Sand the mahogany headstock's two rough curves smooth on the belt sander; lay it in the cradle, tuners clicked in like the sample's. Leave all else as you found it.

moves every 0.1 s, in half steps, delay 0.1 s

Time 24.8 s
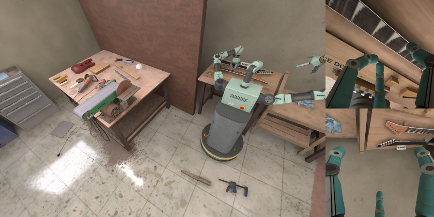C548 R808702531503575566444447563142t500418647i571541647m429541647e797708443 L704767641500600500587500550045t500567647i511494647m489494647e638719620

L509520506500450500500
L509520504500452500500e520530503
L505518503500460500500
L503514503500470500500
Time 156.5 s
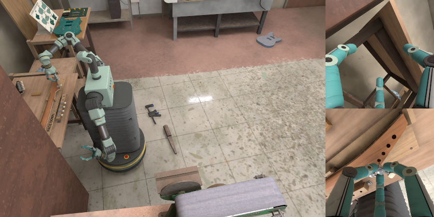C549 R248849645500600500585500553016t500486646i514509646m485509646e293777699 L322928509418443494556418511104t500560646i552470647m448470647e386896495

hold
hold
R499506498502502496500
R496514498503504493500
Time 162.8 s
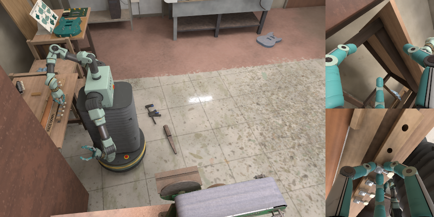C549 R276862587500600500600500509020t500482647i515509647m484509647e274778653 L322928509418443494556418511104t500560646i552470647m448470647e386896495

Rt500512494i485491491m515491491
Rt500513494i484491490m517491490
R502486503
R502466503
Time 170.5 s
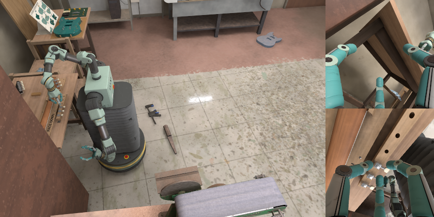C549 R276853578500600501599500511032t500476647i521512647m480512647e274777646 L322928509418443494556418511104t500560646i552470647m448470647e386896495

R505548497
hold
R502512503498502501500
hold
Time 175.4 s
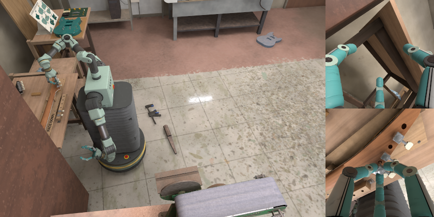C549 R251852640503600504585495553015t500486646i515508646m487507646e288781695 L322928509418443494556418511104t500560646i552470647m448470647e386896495

hold
Rt500509496i481493490m518495491
hold
hold
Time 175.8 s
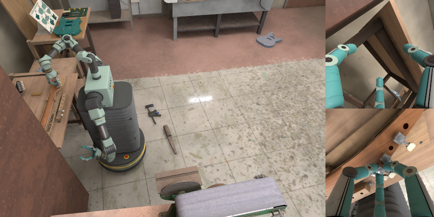C549 R251854640503600503585495553015t500486646i515508646m487508646e287782695 L322928509418443494556418511104t500560646i552470647m448470647e386896495

Rt500504498i490497496m509497496
Rt500500499i499500500m500499500
Rt500498500i501501500m499500500
Rt500497500i502501500m498501500
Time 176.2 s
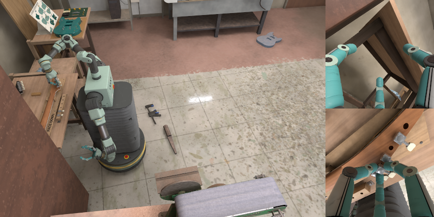C549 R251854640503600503585495553017t500486646i516509647m486508646e287782695 L322928509418443494556418511104t500560646i552470647m448470647e386896495

Rt500497500i503501499m498502499
Rt500493500i505503499m495504499
Rt500493500i504502500m495503500
Ri502501501
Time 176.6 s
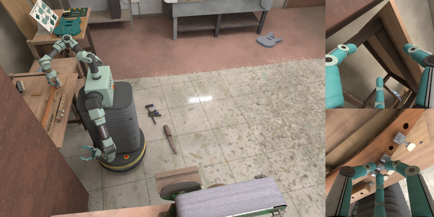C549 R251854640503600503585495553024t500481646i519511646m483510646e287782695 L322928509418443494556418511104t500560646i552470647m448470647e386896495

Rm498501501
hold
R502488499
R502468496500502500500
R508458480500504500500
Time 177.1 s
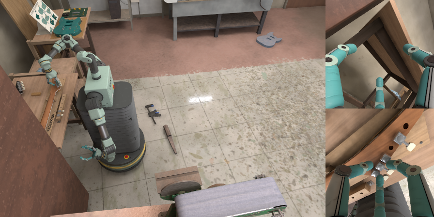C549 R251854640503600503585495553032t500476646i521512647m479512647e287782695 L322928509418443494556418511104t500560646i552470647m448470647e386896495

R519462453500508500500
R532478418500514500500
R542492390498518501500e467484428
R547500372499522503500
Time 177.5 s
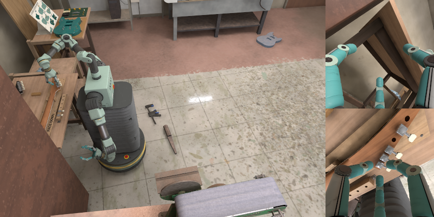C549 R253849634503600503586495550032t500476646i521512647m479512647e286778692 L322928509418443494556418511104t500560646i552470647m448470647e386896495

R551502365498524504500
R553504363497524502500
R553504363497524502500
R553504363498524501500
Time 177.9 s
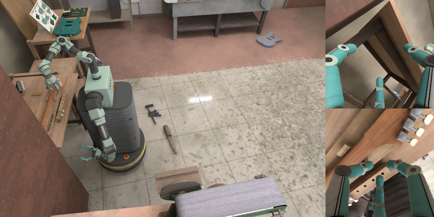C549 R260849613502600503592497539032t500476646i521512647m479512647e280776677 L322928509418443494556418511104t500560646i552470647m448470647e386896495

R553502363498524501500
R552504362497526502500
R553502363497526502500
R551504367497524502500
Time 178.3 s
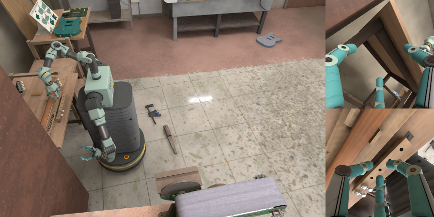C549 R268850591502600502596498526032t500476646i521512647m479512647e275776658 L322928509418443494556418511104t500560646i552470647m448470647e386896495

R548506374497522502500
R541518396497518502500
R530538427498514501500
R518552459498508501500
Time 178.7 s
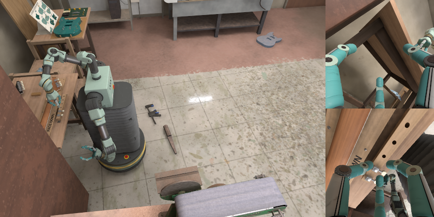C549 R276851570500600501599500514032t500476646i521512647m479512647e274777638 L322928509418443494556418511104t500560646i552470647m448470647e386896495

R508558483
R502548496
hold
hold
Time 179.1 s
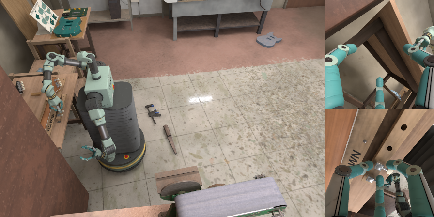C549 R278860565500600500599500510032t500476646i521512647m479512647e273783632 L322928509418443494556418511104t500560646i552470647m448470647e386896495

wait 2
R502498503
Ri500501499
Rt500504501i494498500m505497500
Ri495498500
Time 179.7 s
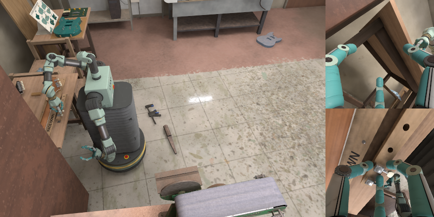C549 R278862565500600500599500510031t500477646i520512647m480511647e272784632 L322928509418443494556418511104t500560646i552470647m448470647e386896495

Rt500504500m505497500
Rt500506500i495497500m505497500
Ri495497500m505497500
Rt500501499i499499499m501499499
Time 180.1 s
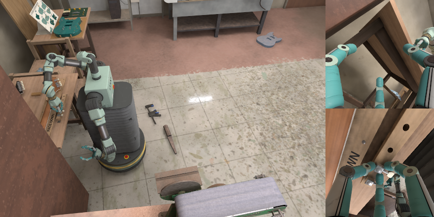C549 R278862565500600500599500510021t500482647i516509647m485509647e272784632 L322928509418443494556418511104t500560646i552470647m448470647e386896495

Rt500505497i493496496m507496496
Rt500510495i487492492m513493492
Rt500513494i483490490m517491490
hold
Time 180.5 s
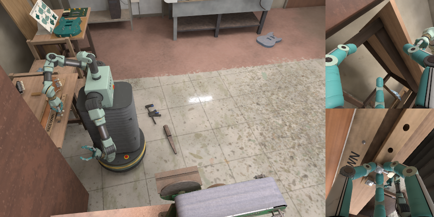C549 R278862565500600500599500510018t500483646i515508646m486508646e272784632 L322928509418443494556418511104t500560646i552470647m448470647e386896495

R503486501
R503464501i483492491
R501440504
R499424513
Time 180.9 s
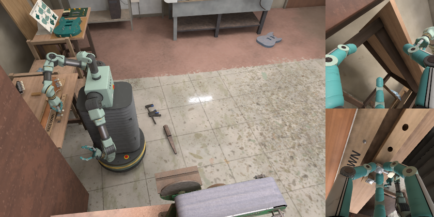C549 R278859564500600500599500510017t500483646i515508646m486508646e273783632 L322928509418443494556418511104t500560646i552470647m448470647e386896495

R491428533500496500500
R479448562500490500500
R467468594500486500500
R458482617500482500500
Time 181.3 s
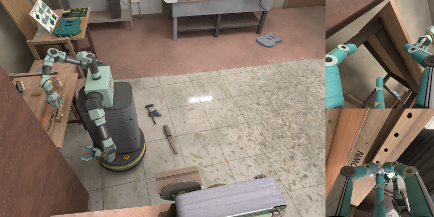C549 R276849570500600500599500513017t500483646i515508646m486508646e275777637 L322928509418443494556418511104t500560646i552470647m448470647e386896495

R452488630500482500500
R451490636500480500500
R451492636500480500500
R452492638500480500500
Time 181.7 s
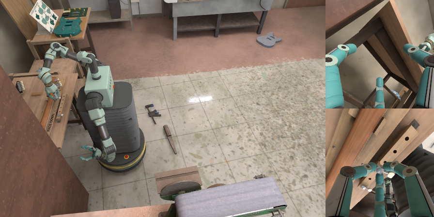C549 R268848590500600500597500523017t500483646i515508646m486508646e275776656 L322928509418443494556418511104t500560646i552470647m448470647e386896495

R452492638502480499500e533500615
R451490639503480501500
R451490636501478502500
R451490636501478502500
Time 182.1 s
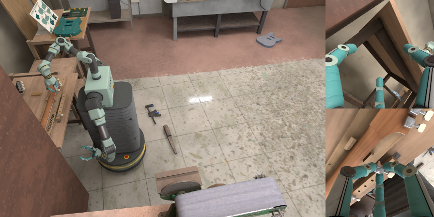C549 R260847612500600500594500534017t500483646i515508646m486508646e280776676 L322928509418443494556418511104t500560646i552470647m448470647e386896495

R451492636500480500500
R450492637500480500500
R452492633500480500500
R455492624500480500500
